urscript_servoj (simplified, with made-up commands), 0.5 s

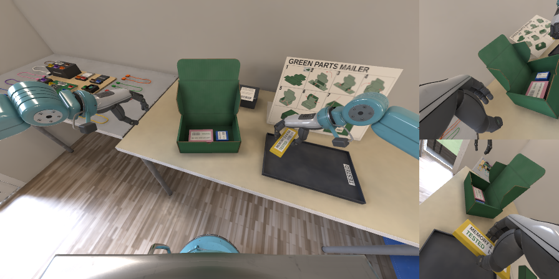R joints 54 69 -49 111 83 -58 -12, 481 -283 906, -1 -1 -100, 68 73 -1, 39, tips 15 20 124, 21 74 125, 4 74 125. L joints 90 76 -86 122 64 -32 31, 521 240 993, 26 -24 -93, -83 44 -35, 42, tips 15 -19 124, 21 -75 125, 4 -75 125. Torso joints 270. Base. Head 0 52. Camera 158 0 1318, 62 0 -79, 0 -100 0
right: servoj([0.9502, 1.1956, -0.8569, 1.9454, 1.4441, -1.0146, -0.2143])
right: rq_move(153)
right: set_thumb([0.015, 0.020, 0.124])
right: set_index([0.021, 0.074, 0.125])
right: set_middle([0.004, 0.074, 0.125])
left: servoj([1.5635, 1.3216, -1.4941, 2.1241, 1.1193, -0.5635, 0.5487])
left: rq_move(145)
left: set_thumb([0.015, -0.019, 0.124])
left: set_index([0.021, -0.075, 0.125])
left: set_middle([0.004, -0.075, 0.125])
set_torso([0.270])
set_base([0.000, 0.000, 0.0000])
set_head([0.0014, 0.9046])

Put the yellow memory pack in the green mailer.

right: servoj([1.0842, 0.6872, -0.9942, 2.0624, 0.7341, -1.4311, 0.7571])
right: rq_move(191)
right: set_thumb([0.016, 0.035, 0.121])
right: set_index([0.021, 0.064, 0.123])
right: set_middle([0.004, 0.068, 0.123])
left: servoj([1.5634, 1.3225, -1.4943, 2.1239, 1.1206, -0.5618, 0.5473])
left: set_thumb([0.015, -0.018, 0.124])
